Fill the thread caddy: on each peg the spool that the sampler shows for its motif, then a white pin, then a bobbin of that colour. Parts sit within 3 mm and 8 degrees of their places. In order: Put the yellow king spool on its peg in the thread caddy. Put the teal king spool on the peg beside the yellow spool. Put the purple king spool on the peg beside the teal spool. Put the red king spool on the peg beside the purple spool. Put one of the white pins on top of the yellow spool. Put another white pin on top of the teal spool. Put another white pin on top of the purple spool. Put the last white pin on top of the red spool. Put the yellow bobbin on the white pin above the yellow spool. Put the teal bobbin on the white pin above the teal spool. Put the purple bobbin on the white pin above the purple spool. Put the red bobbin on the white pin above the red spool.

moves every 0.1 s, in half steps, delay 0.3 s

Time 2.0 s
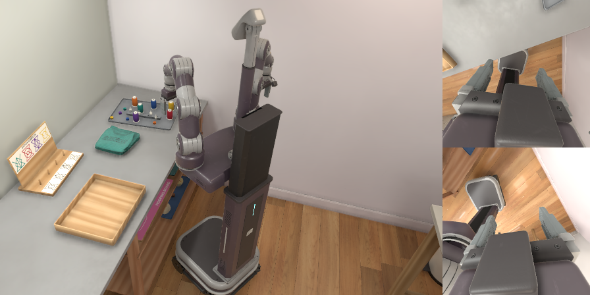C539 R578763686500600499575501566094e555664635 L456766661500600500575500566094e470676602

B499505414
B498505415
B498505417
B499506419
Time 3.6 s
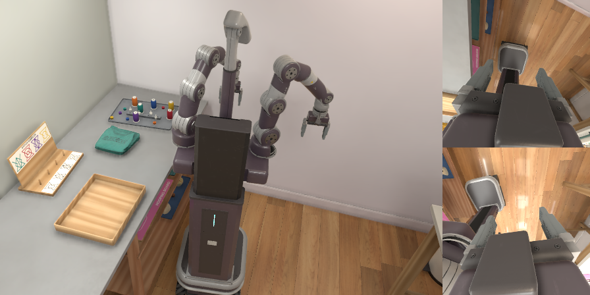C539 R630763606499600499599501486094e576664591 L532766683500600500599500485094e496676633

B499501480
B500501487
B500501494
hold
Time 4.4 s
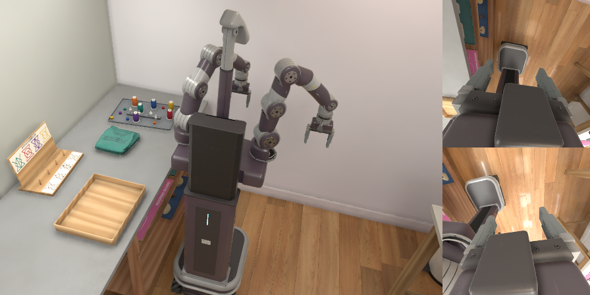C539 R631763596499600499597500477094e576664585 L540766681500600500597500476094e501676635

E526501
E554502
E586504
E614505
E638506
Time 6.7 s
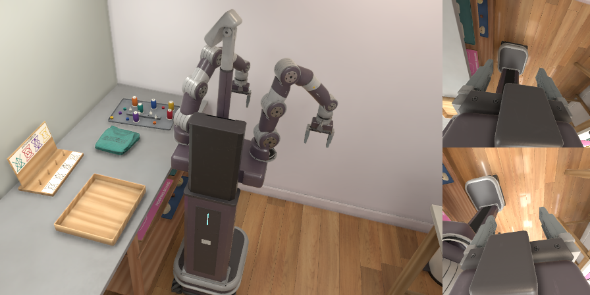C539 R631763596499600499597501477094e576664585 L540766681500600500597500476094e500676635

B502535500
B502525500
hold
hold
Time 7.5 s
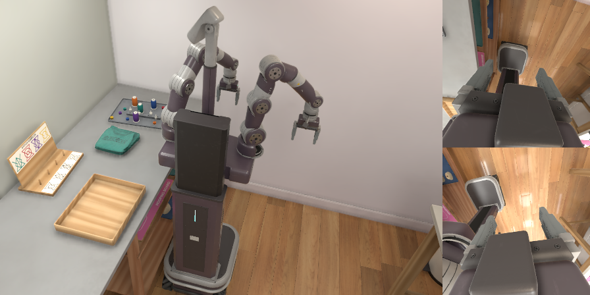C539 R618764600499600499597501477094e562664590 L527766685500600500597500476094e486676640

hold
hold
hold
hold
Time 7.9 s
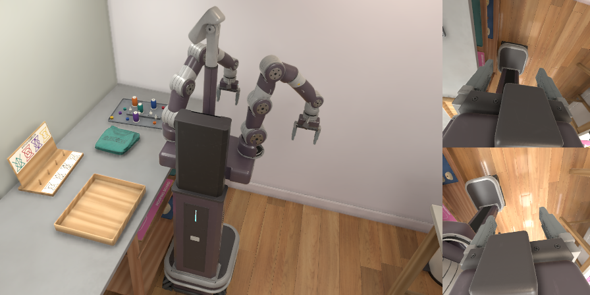C539 R616763600500600499597500477094e562664590 L526766686500600500597500476094e486676640

L476494515502498499460
L454492532503494496460
L433492548506492494478
L419494560509490495500
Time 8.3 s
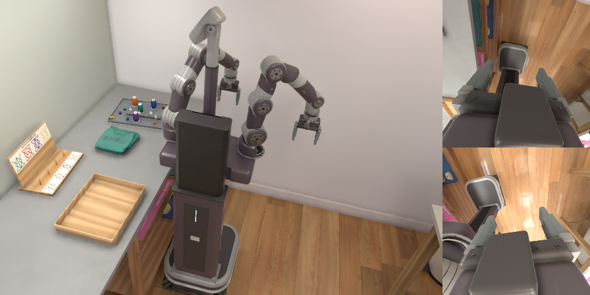C539 R617763600499600499597501477094e562664590 L525766687500600501597500477073e485676640

L411496567511488496500
L408496569512488498500
L408498569512488498500
L409498570513488500500
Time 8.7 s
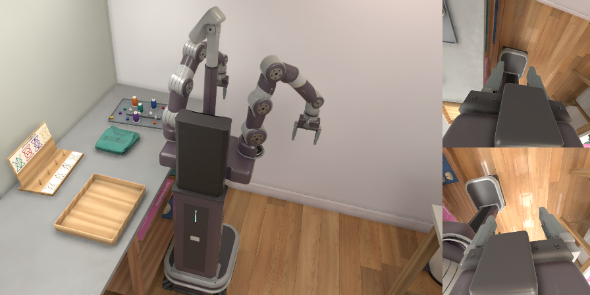C539 R617763600499600499597501477094e562664590 L509765699504600506599497484051e478674642

L407498571513488500500
L406498570514488501500
L406498570515488503500
L408498569515488503500
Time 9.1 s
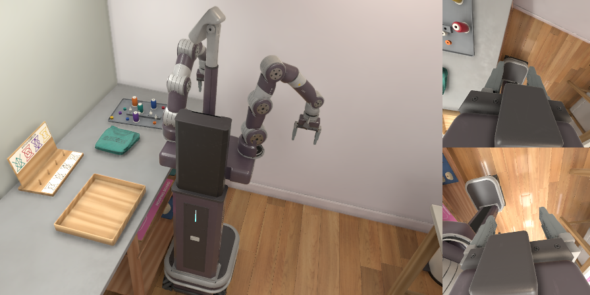C539 R617763600499600499597501477094e562664590 L490764714505599515600496492051e471675647

L408500569515488503500
L406504570515488503500
L408516569514488504500
L411528567514488504500
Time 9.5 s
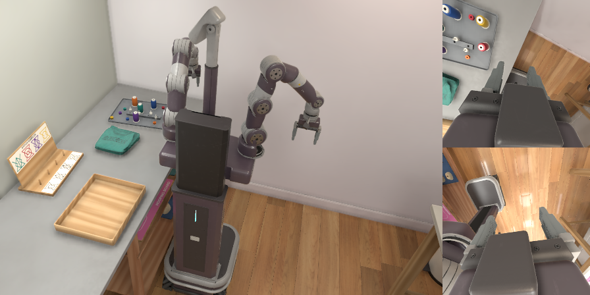C539 R617763600499600499597501477094e562664590 L472764727503597524600497499051e466677651

L417544561514488504500
L425560555511488503500
L438578545509490504500
L451590536508492502500
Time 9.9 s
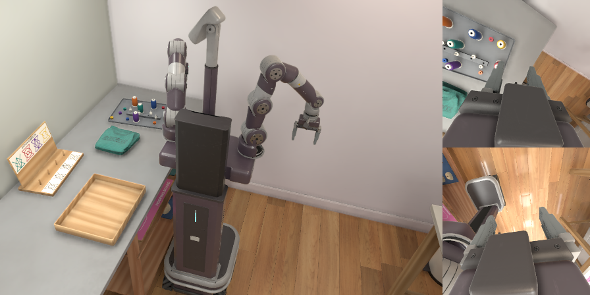C539 R617763600499600499597501477094e562664590 L451770743498594534600499509051e457685662

L466598525507494501500
L478600514505496502500
L488582507
L496558500
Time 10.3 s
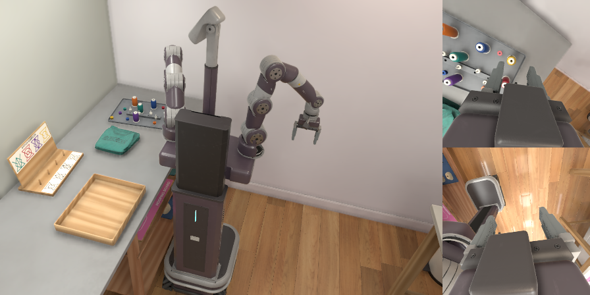C539 R617763600499600499597500477094e562664590 L440789752495592538599499515051e452698672

L499530498
hold
hold
hold
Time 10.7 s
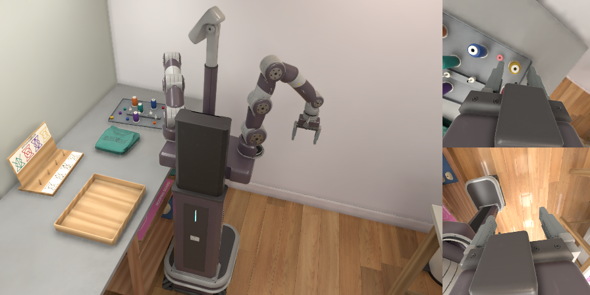C539 R616763600499600499597500477094e562664590 L438802753494592539599500516051e450706677

hold
hold
L501496497
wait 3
L501506497
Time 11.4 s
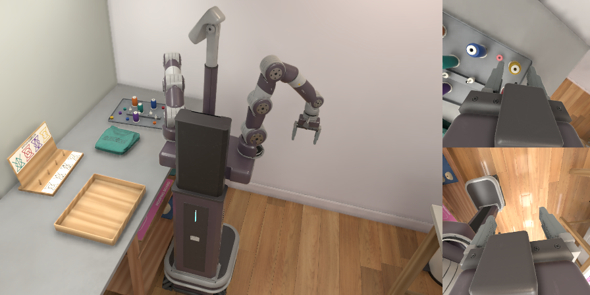C539 R617763600499600499597500477094e562664590 L439802753494592539599500516051e450706677

L501514497
L501522497
L501528497
L501536497
L499538498
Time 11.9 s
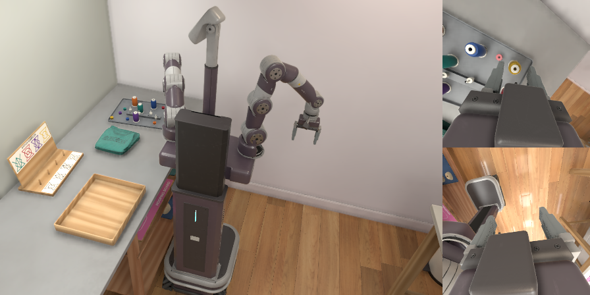C539 R617763600499600499597500477094e562664590 L439804753494592539599500516051e450707677

L499536498
L499530498
L501520497
L501510497
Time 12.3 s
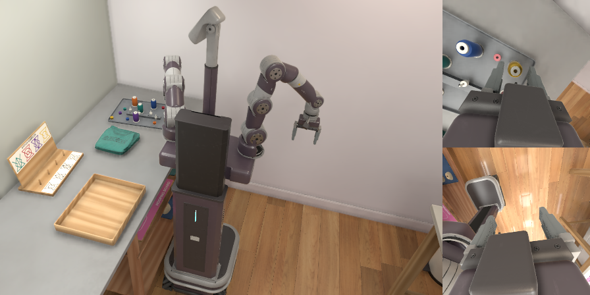C539 R617763600499600499597500477094e562664590 L439813753494592539599500516051e450713680

hold
hold
L499498498500500500480
hold
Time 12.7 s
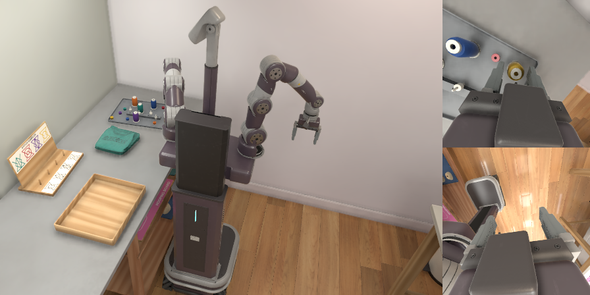C539 R617763600499600499597500477094e562664590 L439817753494592539599500516051e450716681

hold
hold
hold
hold
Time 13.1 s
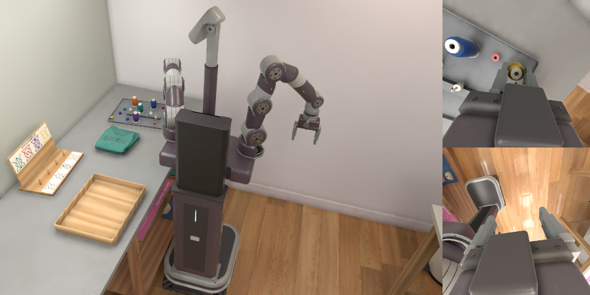C539 R617763600499600499597500477094e562664590 L439817753494592539599500516035e450716681

L499472498500500500504
L496446497
L485420490500496500500
L470408482500492500500
L448412471501486497500
L429430461501480497500
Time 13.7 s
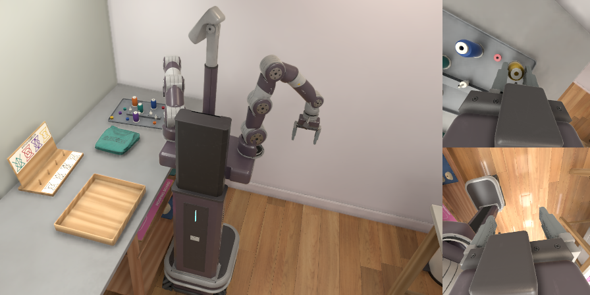C539 R617763600499600499597500477094e562664590 L438810752494592539599500516035e450712680

L413452454499476498500
L404468450499474498500
L401482445500476500500
L402490442498476501500
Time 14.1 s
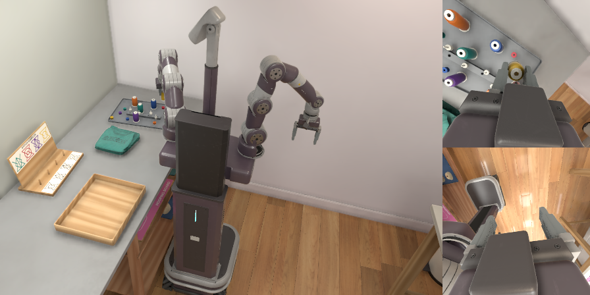C539 R617763600499600499597500477094e562664590 L426793746491592539596498527035e446699671

L403496439498476501500
L405500435498476501500
L406500433499476503500
L406498433499478503500
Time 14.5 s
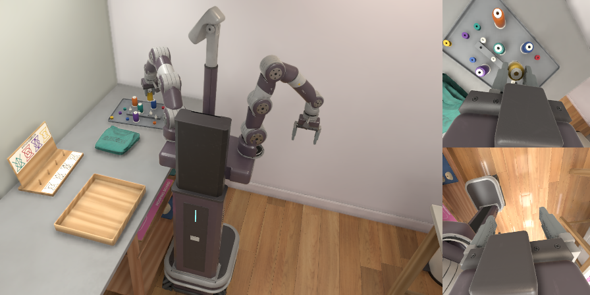C539 R616763600499600499597500477094e562664590 L403790733484592536589497546035e436694663

L409498429499478503500
L412498427499478503500
L415498423497480504500
L416498421496480502500
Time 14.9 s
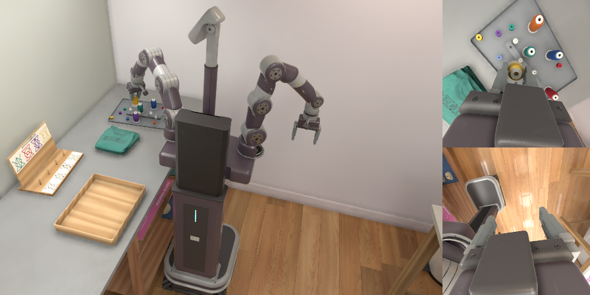C539 R616763600499600499597500477094e562664590 L383790719478592533580498560035e427693657

L419500419498480501500
L421500418498480501500
L423498414497480504500
L426498411497480504500
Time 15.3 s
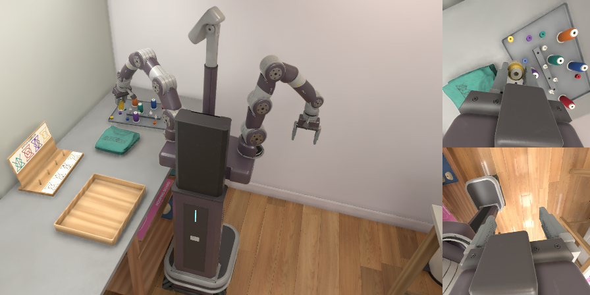C539 R616763600499600499597500477094e562664590 L366790702473592528571499571035e420693650

L430498409496480502500
L431498408496480502500
L435500406496480502500
L438500404496480502500
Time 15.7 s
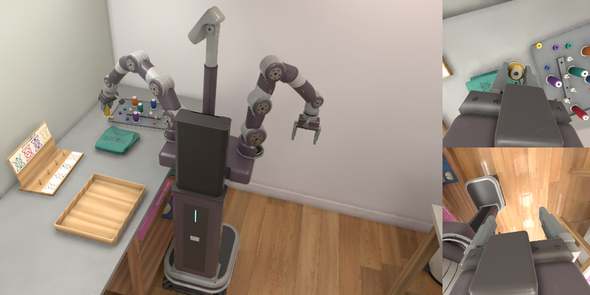C539 R616763600499600499597500477094e562664590 L352790686468592524561501579035e414693644

L440498403496480502500
L444498401496480502500
L447498399496480502500
L449498398498478501500
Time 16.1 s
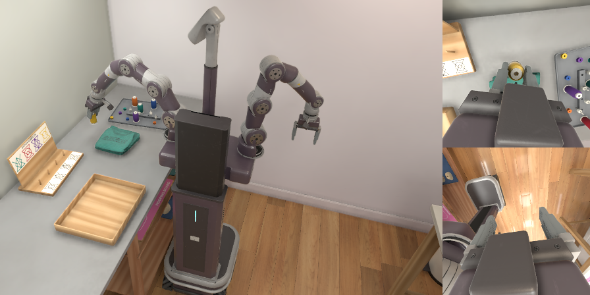C539 R616763600499600499597500477094e562664590 L338790667465592517549503587035e408694636

L452498396498478501500
L454498395498478501500
L457498396498478501500
L459498395498478501500
